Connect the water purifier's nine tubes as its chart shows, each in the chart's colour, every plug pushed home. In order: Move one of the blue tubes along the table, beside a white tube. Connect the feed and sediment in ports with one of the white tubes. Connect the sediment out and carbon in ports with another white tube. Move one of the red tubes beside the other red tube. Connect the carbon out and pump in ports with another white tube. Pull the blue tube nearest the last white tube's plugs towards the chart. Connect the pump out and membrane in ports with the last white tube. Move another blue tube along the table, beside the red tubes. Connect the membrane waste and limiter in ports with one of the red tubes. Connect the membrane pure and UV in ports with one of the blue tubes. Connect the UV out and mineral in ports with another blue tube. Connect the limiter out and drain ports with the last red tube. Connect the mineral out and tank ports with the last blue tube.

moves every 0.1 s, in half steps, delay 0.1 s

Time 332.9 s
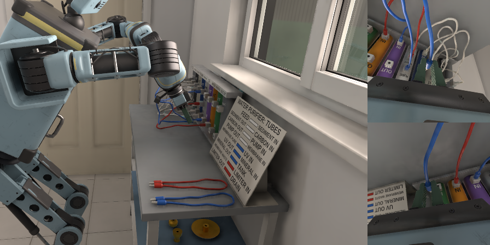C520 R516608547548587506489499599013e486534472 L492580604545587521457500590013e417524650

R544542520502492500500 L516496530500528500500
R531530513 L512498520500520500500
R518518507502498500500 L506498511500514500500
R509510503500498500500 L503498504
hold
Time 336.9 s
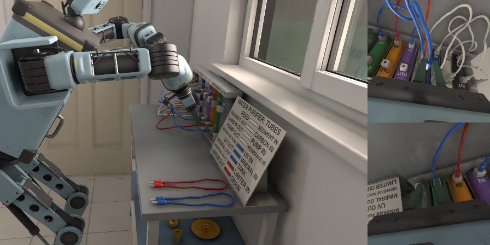C520 R523605546550587505492499600028e486533471 L500581597549586513476500597013e422524647

R435450443500552500500 L526512455
R445460441498564500500 L529512468
R451474442498576500500 L533512482500502498500
R457482441500584500500e494486511 L535512492500506498500
R459486440500588500500e496490509 L534514496502506500500
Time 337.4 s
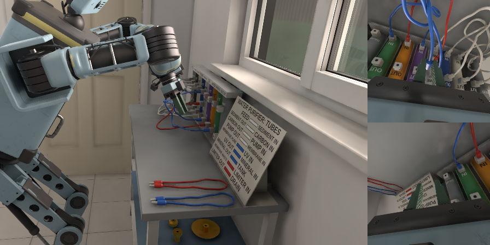C520 R506592531546586480541499591028e484523468 L507584586549586514473500596013e434524639

R460486438500590500500e498492498 L534512496502506500500
R460486438500592500500e493476495 L536514496500506500500
R463486440500590500500e495476485 L534514496500506500500
R466486447500580500500e501490473 L530510497500506500500
R472490456500566502500e504500469 L526510497500504500500
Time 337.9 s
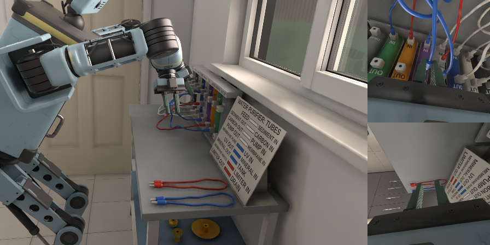C520 R495588515517587453595499532028e483518467 L517587585550586512479499598013e439526635

R480494469500546502500e502496475 L520506498
R487496482500530500500e501498484 L512504500500502498500
R492498491
hold
hold
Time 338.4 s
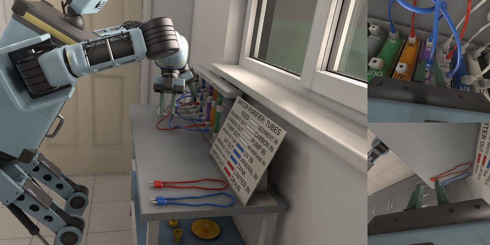C520 R490586507497587450600500493028e484517462 L521589585551586511481499598013e441527633

hold
L508498501
L516496501500500502500
L519498503
L517500503500502500500
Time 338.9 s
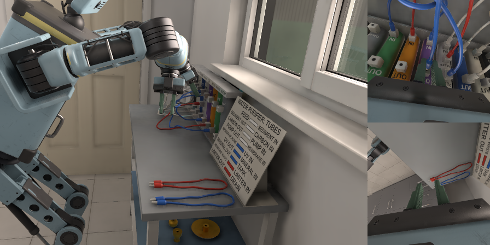C520 R490586507497587450600500493028e484517462 L523589585550586511481499598013e441527632

L519500505
R500500500500502500500 L525498506
L532498506
L532498506
L528498507e506496491
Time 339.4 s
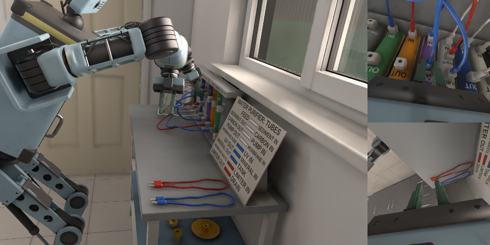C520 R490586507497587450600499493028e484517462 L528589586549587510482499598013e443528630

L521498506
L513498504
L502500502
L500500500
hold
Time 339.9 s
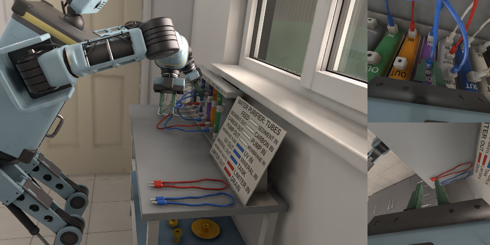C520 R490586507497587450600500492028e484517462 L528589586549586510482499598013e443527630

hold
L502498500500500498515
hold
hold
hold
hold
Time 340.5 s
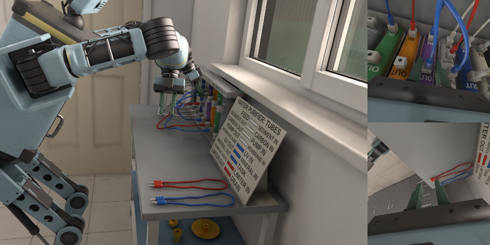C520 R490586507497587450600500492028e484517462 L528588586550586510482499598028e443527630

R499500496500502502500 L494494499
R499502492500504502500 L486486499500498500500
R499502484501508504500 L468474502500494500500
R498504476501512506500 L446468506498488502500
R498504468499516508500 L421466510498478502500
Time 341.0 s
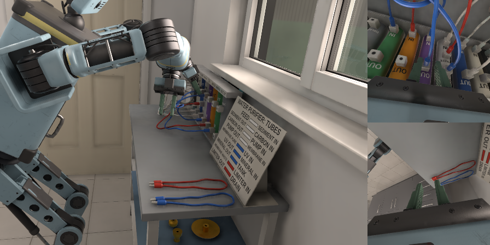C520 R490587505492587451599502488028e484518460 L523585586550586512479499598028e441526632

R498506466500518510500 L404470511498468502500
R498506466502520510500 L408480496497454505500e482466503
R498506466503520508500 L420492476495440507500
R497506464503518508500 L444504449496426509500
R497506464502518510500 L462512428494416509500
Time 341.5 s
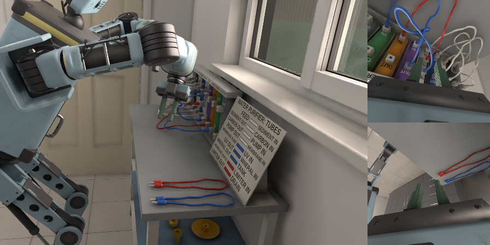C520 R489588496477586455595510471028e485520450 L500579585539588527441501581028e436518635

R499506464502520510500 L472518414492410510500
R499506464503520508500 L475520409489408508500e567506396
R498504466503518508500 L477520409489406504500e554512405
R496504466504518509500 L477518409490406502500e542518417
R498506466504518509500 L478520411488406500500e533520427
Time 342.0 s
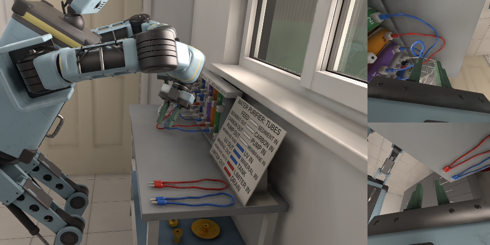C520 R489589486463585463588519455028e484523438 L493584562504592539400500509028e453518609

R497506464505518507500 L478520411487406498500
R498506466505518507500 L478518411489408496500
R498504466505520507500e486502456 L479518408491408496500
R498504466505520507500 L480518410491406494500
R498504466505518507500 L480518410492406491500
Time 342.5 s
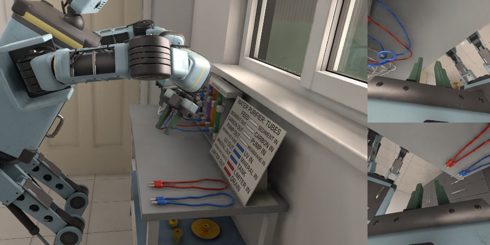C520 R488591476451583475576528442028e481526426 L487589537479596521430500429028e460524593

R496508466505518507500 L478520411494406491500
R498506466505518507500 L480518410496408491500
R498504468505518505500 L481516420498416490500e500486467
R499504472505514505500 L484512432499428492500
R498502480503510504500 L489508451499448494500
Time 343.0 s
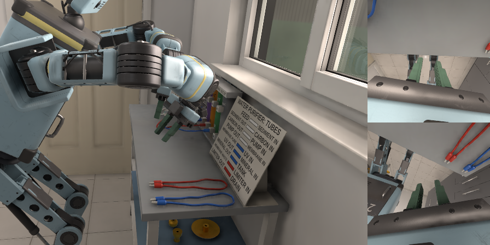C520 R487592468443581488564535432028e476529414 L481594514481598500505501400028e461524584

R498502490502506502500 L495506470499468496500
R499502496 L497504486500484498500
hold
L500500500
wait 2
B500497500
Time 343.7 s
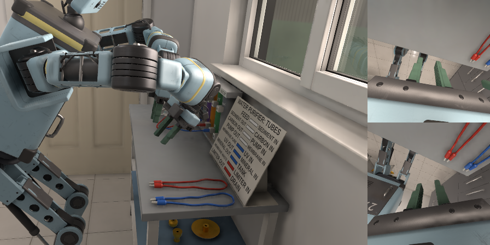C520 R487593465441580491561537430028e475530411 L479595508484599496526500403028e461523580

B500493500
L500500498 B500487500
B500482500
B500477500
B500473500
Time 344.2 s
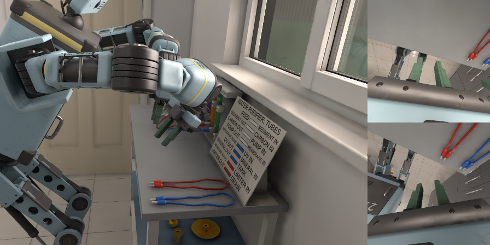C520 R488593461441580491561537430028e476530406 L480595504484599495526500403028e462523575

B499470500
B499467500
B500465500
B500464500
B500464500
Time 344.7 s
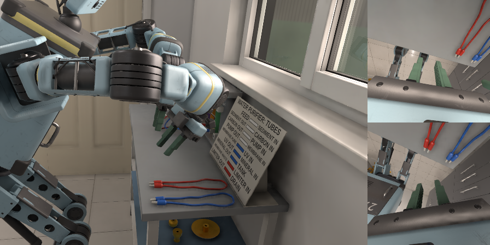C520 R491593444441581491561537430028e479530389 L483595487484599496526500403028e465523559

B500464500
B499465500
B499467500
B500470500
B500473500
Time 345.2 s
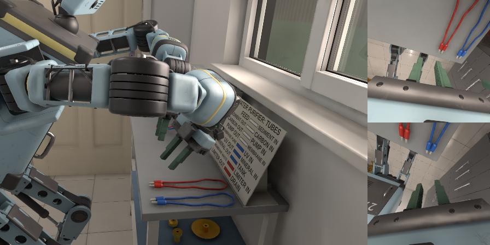C520 R495593425441580491561537430028e482530371 L487595468484599496526500403028e468523540

B500477500
B500482500
B500487500
B500492500
hold
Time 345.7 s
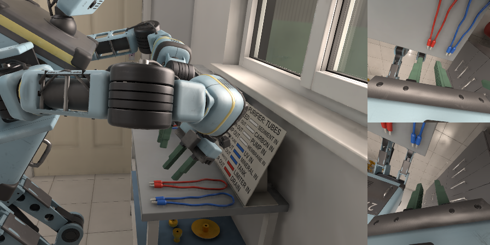C520 R497593413441580491561537430028e484530359 L489595456484599496526500403028e471523529

hold
L500504502
L507520505497500507500
L516542509497502515500
L525566516494502525500
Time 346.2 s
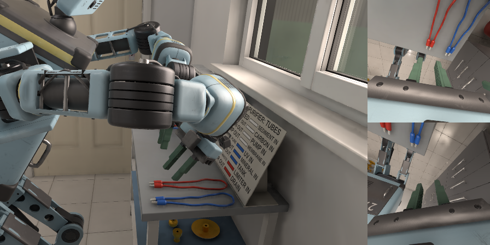C520 R497593413441581491561537430028e485530359 L490596456482598495526500403028e471524528

L530584519492504532500
L530590521492504532500
L528588519493504530500
L519578513494502521500
L507566507496500511500
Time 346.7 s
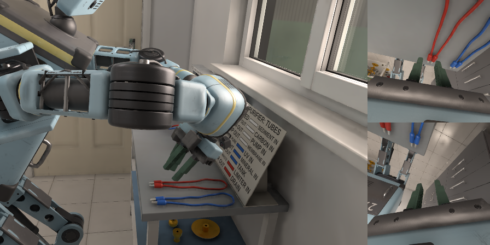C520 R497593413441581491561537430028e485530359 L498617461455589490523501403028e474548523

L501544508
L500526512
L496512521
L494504532
L493490528
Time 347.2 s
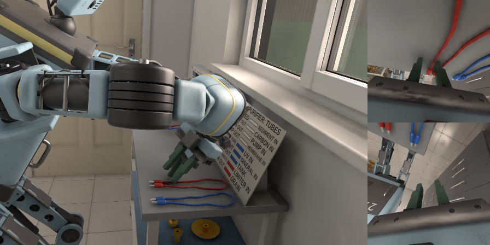C520 R497593413441581491561537430028e485530358 L498627463451586488523499403029e473556522

L490474512
L474460492
L458456481
L455464478
L464476482
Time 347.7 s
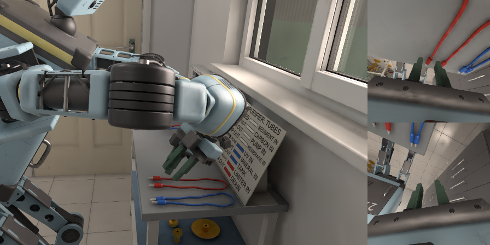C520 R497593413441580491561537430028e485530359 L492620465451587489523500403028e474550530

L478488492
L493496497
hold
hold
hold
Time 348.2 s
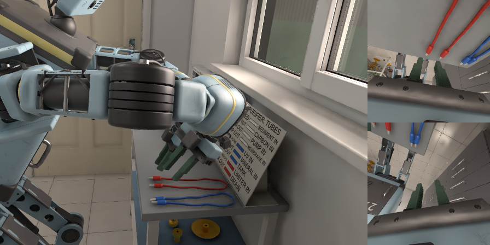C520 R497593413441580491561537430028e485530359 L487617463451587489523500403028e474548531

hold
hold
L500500498
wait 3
L500506500500502500500
L500514500500506500500
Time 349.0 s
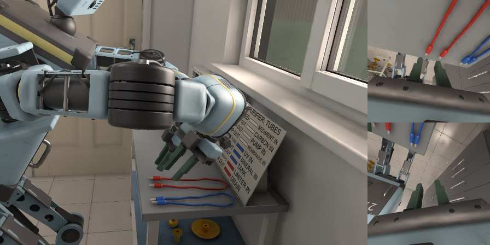C520 R497593413441580491561537430028e485530359 L487617463451587489523500403028e474548531

L498528502500510500500
L498536502502512500500
L498540502502514500500
L498540500500514500500
L498530500500510500500
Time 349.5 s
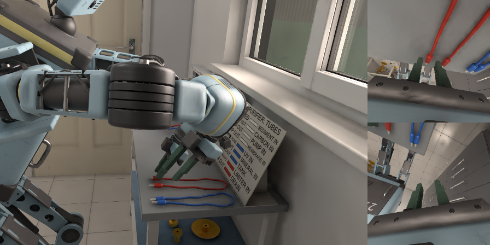C520 R497593413441580491561537430028e485530359 L487626463450586494512501401028e473552527

L500520502500506500500
hold
hold
hold
L500508500500500500472
hold
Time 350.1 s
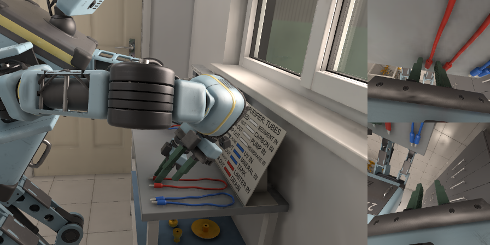C520 R497593413441581491561537430028e485530359 L487628463449586496508501400028e473555525

hold
hold
R500502502 L500506500
R497506509498504498500 L500500500
R496512521495508497500 L500490500
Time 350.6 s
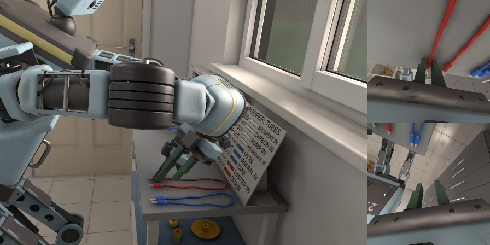C520 R497593413441581491561537430028e485530359 L487628463449586497508501400013e473555524

R491524540493514493500 L501476504494502499500
R486534559488520490500 L502464512487504498500e502472532
R482544579483526487500 L503460528475510498500e499476559
R478552591479530486500 L504460542463514499500
R477554596477532488500 L506468556449518499500
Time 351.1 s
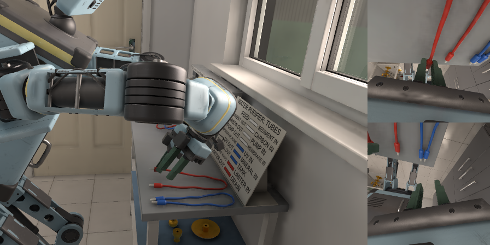C520 R494602429446584492549523416028e489531367 L487621467450586488502487401013e473551532

R478552593479532487500e530506588 L508476564441522501500
R481548583482528489500 L507480560444522504500
R484538568484522493500 L505484550452518505500
R490528547489516496500 L503490536466512504500
R493518528493512497500 L502494522478508504500
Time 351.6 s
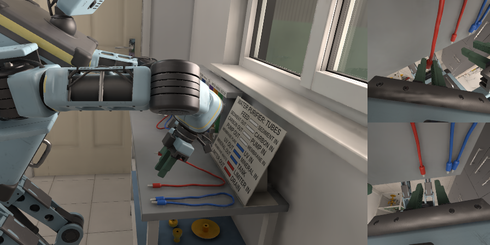C520 R488614451451586488528503404028e497533389 L489615482443571458488442419013e467558556

R496508513 L501498508490504502500
L500500502
hold
hold
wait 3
R500506500
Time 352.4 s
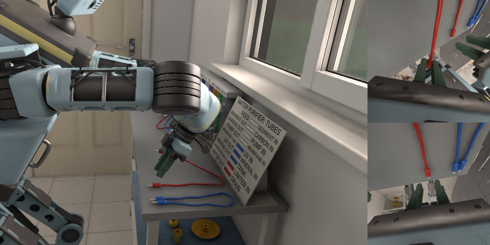C520 R488616453451586489524501403028e497535393 L489614484441567455486437424013e465561559

R500514500
R498526498498502500500
R498536498498504500500
R498540498500504500500
R498538498500504498500
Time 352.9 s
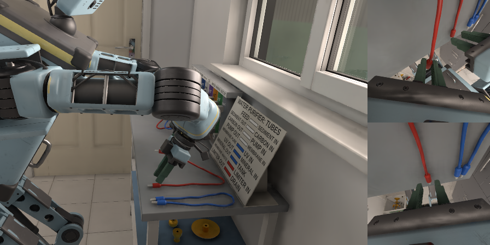C520 R487622453450586489522500402028e498538394 L489614484441567455486437423013e465561559

R500530498
R500520498500502500500
hold
R500506500
L500500500
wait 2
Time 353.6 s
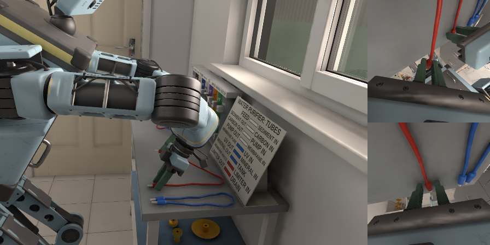C520 R487627453450586490520500402028e498542394 L489614484441567455486437424013e465561559

hold
hold
R500506500500500500472
hold
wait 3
R499500494 L499496504502506500500
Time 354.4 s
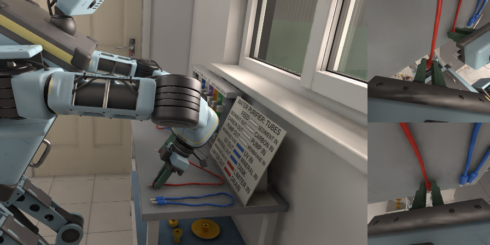C520 R487627453450586490520501402013e498542394 L489614484441567455486437424013e465561559

R499490496 L497490515506512499500
R501472496500494498500e498472502 L493480530513522496500
R505452493500484500500e498466500 L488472545519534494500
R507440484498464500500e497462505 L482462558525546491500
R509434474498446500500e498458511 L480458569528556487500
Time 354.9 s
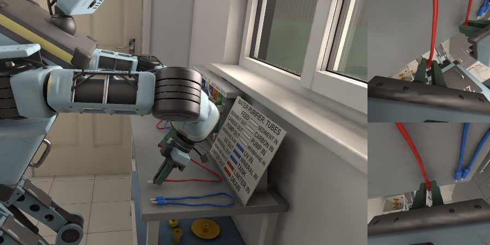C520 R488621452452587488525500403013e498537394 L488610490437572471472445422013e467555557

R515426469500428500500 L483450574527558483500
R516430463498416502500 L481454575527558481500e497418505
R521428462498410500500 L481450575524560475500e489386506
R519430462498408500500 L481450575522560474500e475390519
R518432462498408500500 L483452572520558474500e465398523
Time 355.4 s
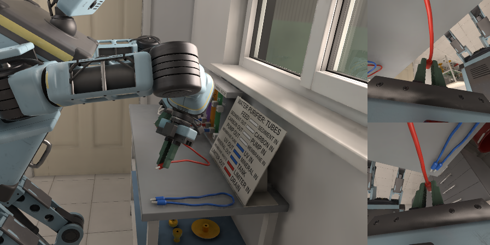C520 R492603443471587460581500441013e496525396 L483598510450583522426472439013e467534558

R520434466498408500500 L487454572515558473500e458410528
R525440481498408502500 L497456564509564474500e455432535
R531450501498408502500 L510464553507570481500e457458542
R537462524498408500500 L528470542504578487500e462474539
R542474543498408500500 L544476529501586494500e465486541
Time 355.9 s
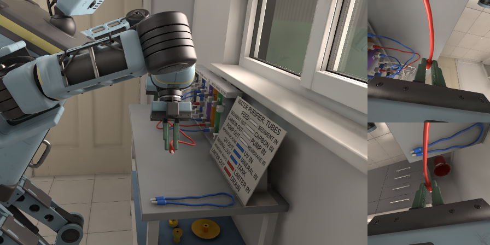C520 R498586436513587452597500524013e491513391 L481586528493587549401497490013e456513567

R545480557498406500500 L553480521499590496500e464506549
R548482562500406502500 L556482518500592498500
R548482564500408502500 L556482518500592500500
R546484565500408500500 L556482518502592500500
R543486559500414500500e497506472 L554484517502586498500e443516557
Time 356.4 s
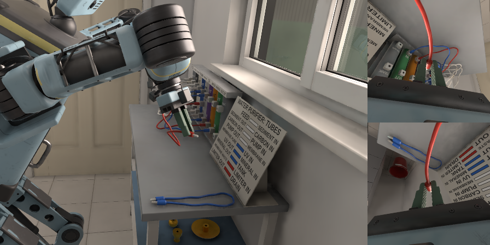C520 R510580451545587478544500590013e490511390 L495581534534587537426500567013e445514581

R538488552500424500500 L547486514500576498500e448516548
R529490537500444500500 L534488510500558500500
R519494525500462500500 L521492506500538500500
R510496512500480502500 L511496504500520500500
hold
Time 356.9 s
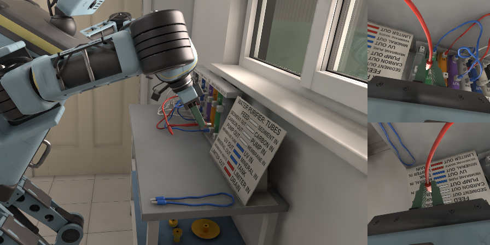C520 R519577463550586508484500599013e490513384 L506577536549587511478500598013e434518592

hold
R498502500500500500500
hold
hold
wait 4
B500502500
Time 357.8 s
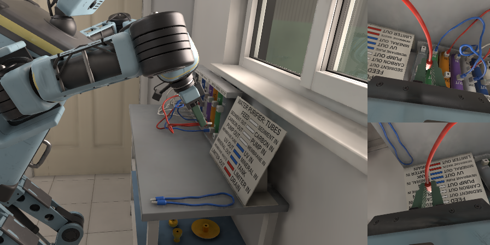C520 R520577464549587510481499598013e490513383 L506577537549587509481500598013e433519593

B500508500
B500515500
B500522500
B500527500
R500500502 B500531500
